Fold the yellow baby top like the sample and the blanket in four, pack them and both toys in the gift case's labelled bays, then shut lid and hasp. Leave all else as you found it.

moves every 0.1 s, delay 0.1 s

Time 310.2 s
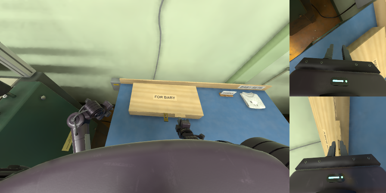C558 R556667307505564577496577436007e566597183 L437660319503593538564469571028e445625218 E494557

R476496501488500501500
R477499501488500501500
R478501502488500501493
R480503502489500501500
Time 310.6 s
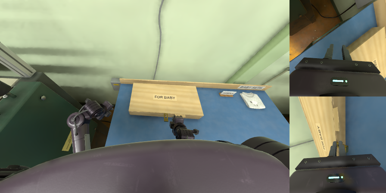C558 R546667308504577564495564423000e559603187 L437660319503593537564469571028e445625218 E494557

R483505501490500501500
R487507501490500501500
R490508501491500501500
R493508501493500500500
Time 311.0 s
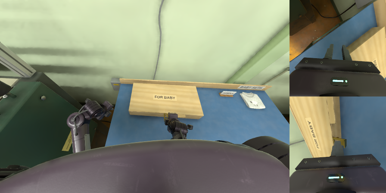C558 R540669309503585552495552415000e554610194 L437660318503593537564469571028e446625218 E494557

R495507500494500500500
R498504499
hold
R501499499499500500500
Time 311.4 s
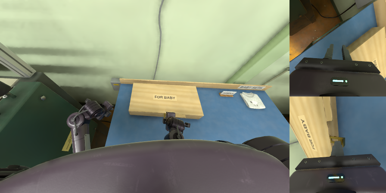C558 R539672309503588547495547412000e553612197 L437660318503593537564469571028e446625218 E494557

hold
hold
R500504500501500500500
R499508501
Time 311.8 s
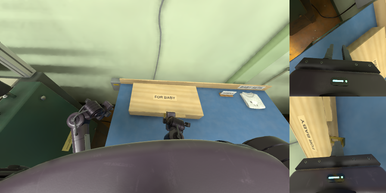C558 R539672309503588547495547412000e553613198 L437660318503593537564469571028e446625218 E494557

R500510501e493500500
R500511500
R500512499503500500500
R501512499506500500500
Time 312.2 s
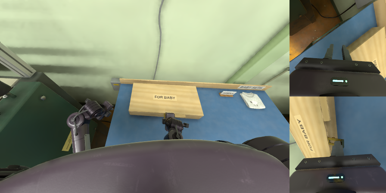C558 R539677310503587549495549413000e551612197 L438660318503593537563469571028e446625218 E494557

R501512500507500500500
R501513502507500500500
R501512504508500500500e499499498
R500511505508500500500
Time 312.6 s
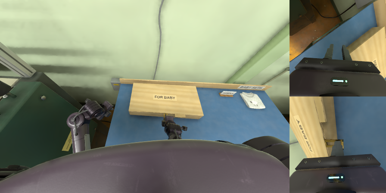C558 R539683311503581558495558419000e551611195 L437660318503593537564469571028e446625218 E494557

R500509505507500499500
R501506505506500499500
R501505505506500500500
R501505505507500500500
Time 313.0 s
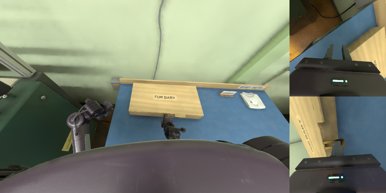C558 R539686314504575566495566425000e552611196 L437660318503593537564469571028e446625218 E494557

R501504505506500500500
R501503505505499500500
R501502505504500499500
R501502504503500499500
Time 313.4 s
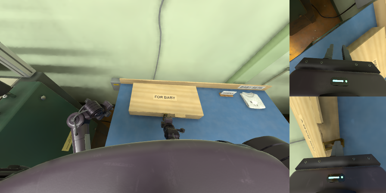C558 R539688316504570572496572430000e553612197 L437660318503593537564469571028e446625218 E494557

R500501501502500500500
R500500499
hold
hold
hold
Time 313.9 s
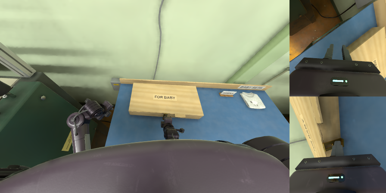C558 R539688317504568573496573432000e553612197 L437660318503593537564469571028e446625218 E494557

R500501501501500500500
R501502502
R501502502502500500500
R501501502503500500500
R500500502
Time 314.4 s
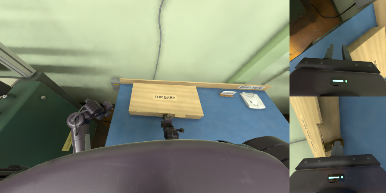C558 R539689318504567574496575433000e553613198 L437660318503593537564469571028e446625218 E494557

R500500502502500500500
R500500502
R500500502501500500500
R500500502501500500500
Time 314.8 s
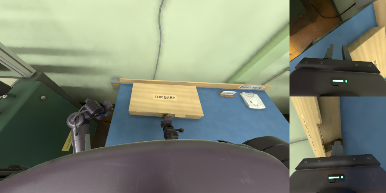C558 R539689319505565576496576435000e553613199 L437660318503593537564469571028e446625218 E494557

R500500499500500500500
R500500499500500500500
hold
hold
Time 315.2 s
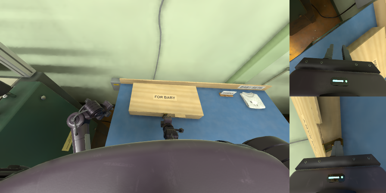C558 R539689319505565576496576436000e553613198 L437660319503593537564469571028e446625218 E494557

hold
hold
R500495494 L500499499500500500528
R500491488 L500499499500500500540
R500490485 L501499499500500500540
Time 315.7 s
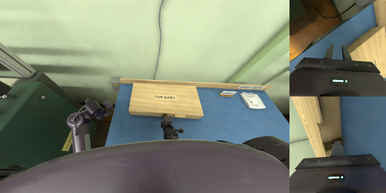C558 R539687316505565576496576436000e553611196 L437660318503593537564469571028e446625218 E494557

R500490485 L501499499500500500540
R499490486 L500500499500500500540
R499491488 L500500499500500500540
R499494492 L500500499500500500540
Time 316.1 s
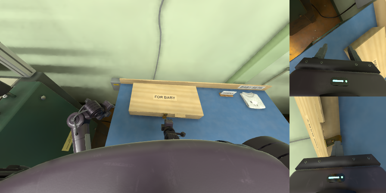C558 R539683310505565576496576436000e554607191 L437660318503593537564469571073e446625219 E494557

L500499499500500500537
hold
hold
hold
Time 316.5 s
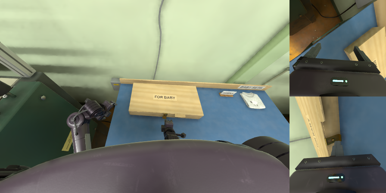C558 R538683310505565576496576436000e554607190 L437660318503593537564469571110e447625219 E494557

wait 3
L501500500
L502500500
hold
hold
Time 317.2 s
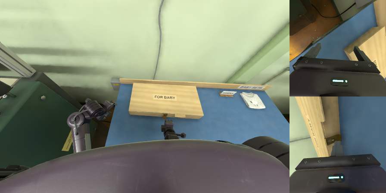C558 R538683310505565576496576436000e554607190 L438660319503593537564469571110e446625219 E494557

hold
R503495496499500500512
R505490493497500500528
R507486492495500500500
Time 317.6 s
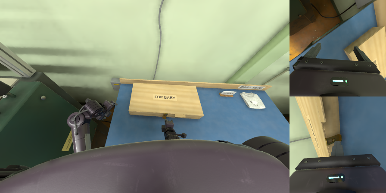C558 R539681308505566575496575434000e555605189 L438660319503593537564469571110e446625218 E494557

R509484491495501501540
R512482490494501501540
R514480490493500501540
R517478491493500500540e505490491
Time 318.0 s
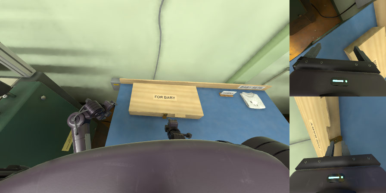C558 R544673305504573568495568427038e558601185 L438660319503593537564469571110e446625219 E494557

R521477491492500500540
R523476491492501501540
R525476492493501501540
R527476493493500501529 L500499499
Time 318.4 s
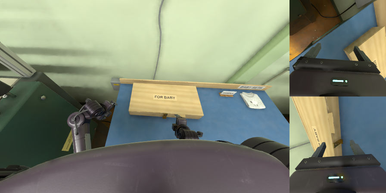C558 R554663301504581559494559420095e562597182 L438660319503593537564469571110e446625219 E494557

R527476494493500501500e508496498
R525479495494500500500e503501501
R522483496495500500500e503507506
R519485498496500501500e498516513
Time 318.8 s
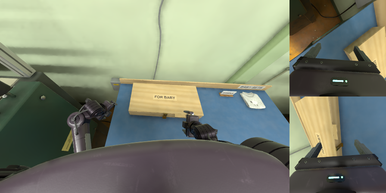C558 R565653299504586551493552415110e564597182 L438659319503593537564470571110e446625219 E494557

R517486498496500501500e495525521
R514490496496500500500e497525523
R508496497e500515515
hold
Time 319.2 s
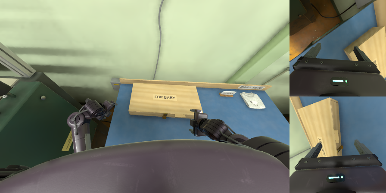C558 R572649298504588547493547412110e563605189 L438660319503593537564470571110e446625219 E494557

hold
hold
hold
hold
R499500499
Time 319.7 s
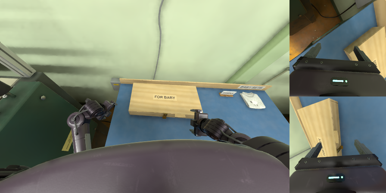C558 R571649299504588547493547412110e563606190 L438660319503593537564469571110e446625219 E494557

hold
R499499499
hold
hold
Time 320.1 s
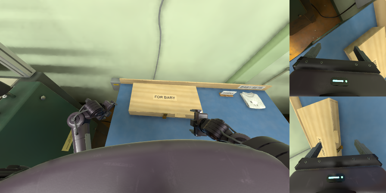C558 R571649299504588547493547412110e563605190 L438660319503593537564470571110e446625219 E494557

hold
hold
hold
hold
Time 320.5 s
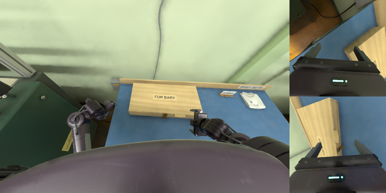C558 R571649299504588547493547412110e563605190 L438660319503593537564470571110e446625219 E494557

hold
hold
hold
hold
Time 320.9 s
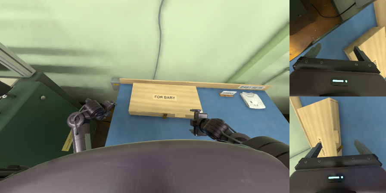C558 R571649299504588547493547412110e563605190 L438660319503593537564470571110e446625219 E494557

done
